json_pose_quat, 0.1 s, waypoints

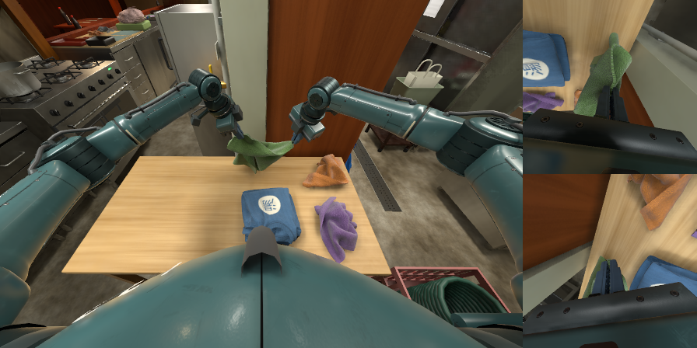R 615 -124 1019, 33 15 -93, -76 -54 -35, 4. L 612 76 1043, 30 -29 -91, 95 9 29, 4. Base. Head 0 49. Camera 108 0 1408, 66 0 -75, 0 -100 0
{"right": {"position": [0.615, -0.124, 1.019], "rotation": [0.144, -0.870, 0.458, -0.113], "gripper": 0.004}, "left": {"position": [0.612, 0.076, 1.043], "rotation": [0.214, 0.676, 0.705, -0.002], "gripper": 0.004}, "base": [0.000, 0.000, 0.000], "head": [0.001, 0.851]}

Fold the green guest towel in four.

{"right": {"position": [0.608, -0.125, 1.071], "rotation": [0.172, -0.803, 0.565, -0.080], "gripper": 0.002}, "left": {"position": [0.608, 0.090, 1.089], "rotation": [0.214, 0.677, 0.705, -0.001], "gripper": 0.002}, "head": [0.015, 0.848]}
